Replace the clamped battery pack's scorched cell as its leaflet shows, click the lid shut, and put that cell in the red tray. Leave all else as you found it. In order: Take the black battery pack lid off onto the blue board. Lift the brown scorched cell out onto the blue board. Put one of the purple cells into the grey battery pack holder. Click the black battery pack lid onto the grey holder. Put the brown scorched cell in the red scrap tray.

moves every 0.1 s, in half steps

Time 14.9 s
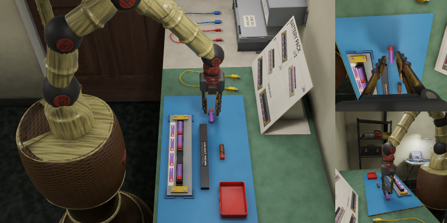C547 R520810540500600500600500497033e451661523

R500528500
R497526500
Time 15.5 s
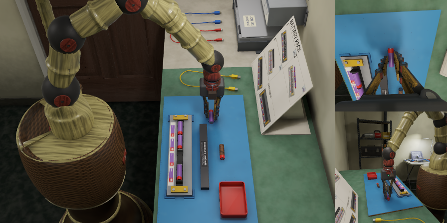C547 R520816540500600500600500497017e455664524

hold
hold
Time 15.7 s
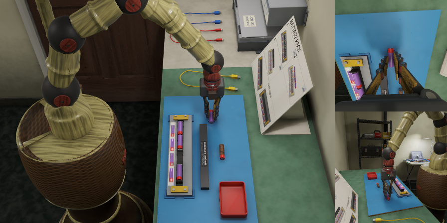C547 R520816540500600500600500497016e455665524

hold
R499488499
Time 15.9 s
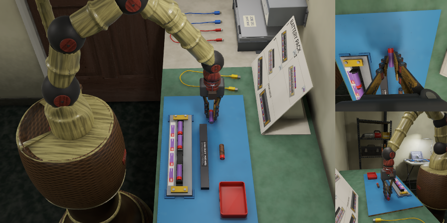C547 R520816540500600500600500497016e455665524

R497474497
R494454494
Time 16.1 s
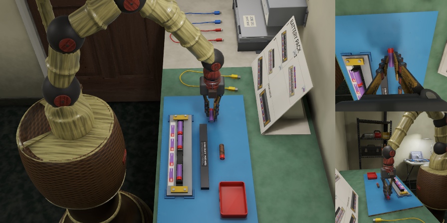C547 R520813540500600500600500497016e454663523

R490442487500496500500
R479444470499476501500
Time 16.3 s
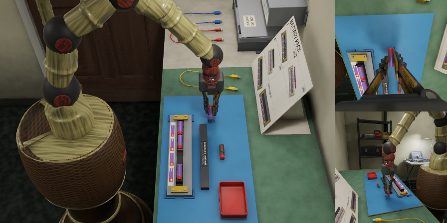C547 R519806538501600500600499500016e450660522

R471458453499452501500
R466476446500432500500
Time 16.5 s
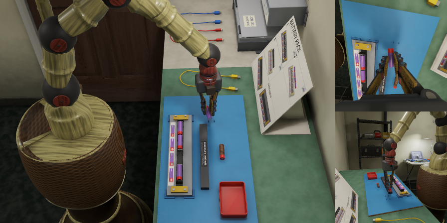C547 R516803533501600500598499522016e446656519

R465490445500420500500
R466496449499416501500
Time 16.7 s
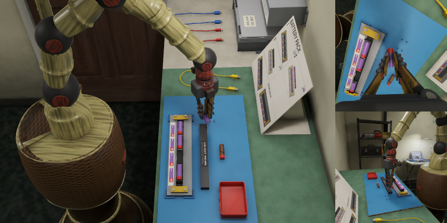C547 R512802527501600501586499551016e443654516

R468498453499414501500
R471498456499414501500
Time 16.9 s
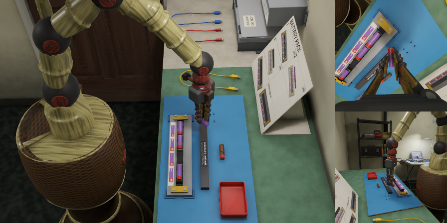C547 R510802523500600500571499570016e441653514

R471498456500414500500
R471496456500414500500
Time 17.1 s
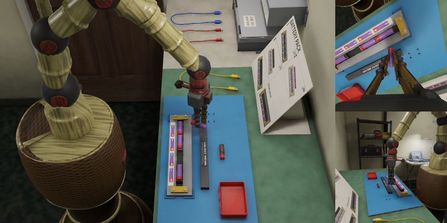C547 R506803517500600501538499593016e439652512

R471496456500414500500
R473496459499414499500
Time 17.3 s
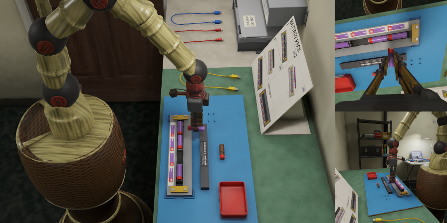C547 R504802514500600501514499599016e437651510

R471498459497414500500
R472498457499414501500
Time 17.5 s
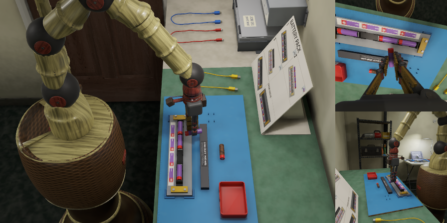C547 R500803508500600500474500597016e435650508

R472496457500416500500
R471498456500416500500
